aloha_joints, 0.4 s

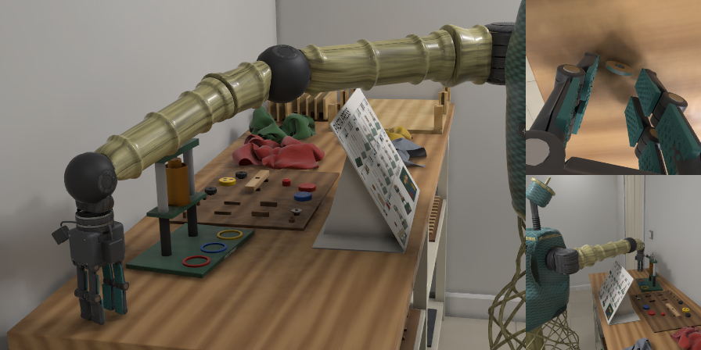R joints 92 11 63 38 -67 -76 89, 1027 -122 25, 0 0 -100, -90 -43 0, 38. Torso joints 675. Base. Camera 1359 1244 643, -41 -87 -27, -90 44 -4
[1.603, 0.184, 1.105, 0.667, -1.177, -1.322, 1.555, 0.34, 0.675, 0.000, 0.000, 0.000]

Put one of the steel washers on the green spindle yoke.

[1.602, 0.184, 1.104, 0.666, -1.177, -1.321, 1.554, 0.10, 0.675, 0.000, 0.000, 0.000]
